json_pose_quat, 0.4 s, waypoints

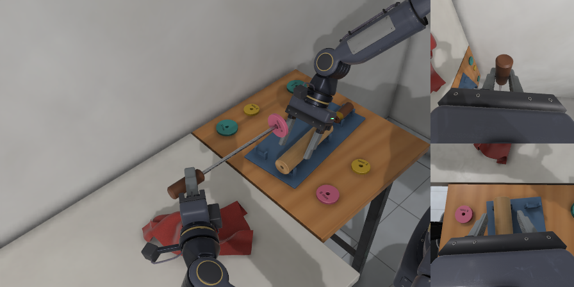R 507 122 69, -9 57 -82, 99 15 -1, 66. L 482 445 216, 87 -50 0, 0 1 100, 27. Base. Camera -13 706 869, 59 -39 -71, -61 -79 -7
{"right": {"position": [0.507, 0.122, 0.069], "rotation": [0.232, -0.621, -0.723, -0.195], "gripper": 0.066}, "left": {"position": [0.482, 0.445, 0.216], "rotation": [0.614, 0.609, 0.358, 0.352], "gripper": 0.027}, "base": [0.000, 0.000, 0.000]}

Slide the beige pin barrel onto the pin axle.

{"right": {"position": [0.508, 0.122, 0.037], "rotation": [0.228, -0.621, -0.725, -0.195]}, "left": {"position": [0.482, 0.445, 0.217], "rotation": [0.615, 0.608, 0.358, 0.351], "gripper": 0.000}}
